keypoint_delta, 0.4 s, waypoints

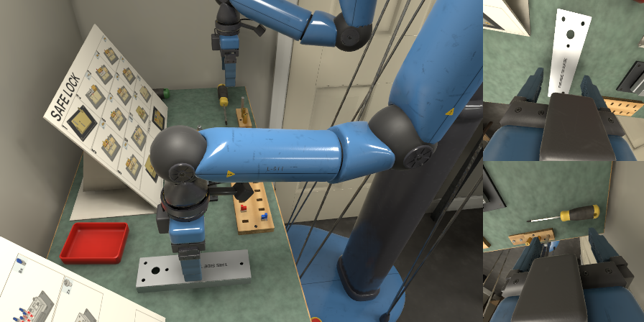R -29 461 900, 0 100 0, -13 0 99, 94. L -74 503 322, 0 100 0, -10 0 99, 76. Base. Camera 575, 1 67 74, 100 -2 0

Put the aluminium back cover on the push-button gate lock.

R500500500 L498552500 B500500500
